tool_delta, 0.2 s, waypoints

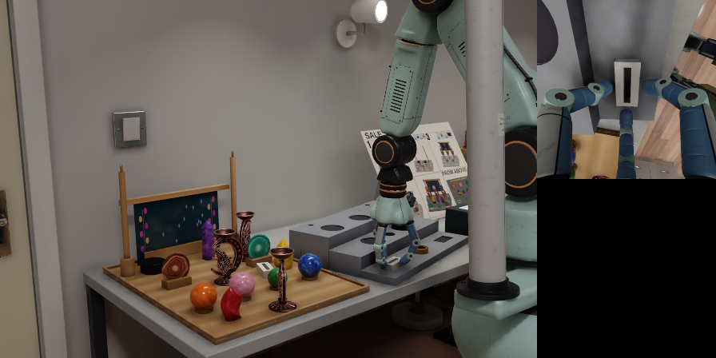R 270 425 1290, -1 100 5, 35 5 -94, 41, tips 0 -28 146, 26 14 146, -24 14 146. Base. Camera 469, 0 18 98, 100 2 0

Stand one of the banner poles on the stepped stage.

R492493480499499501499t500501500i498499500m500500500
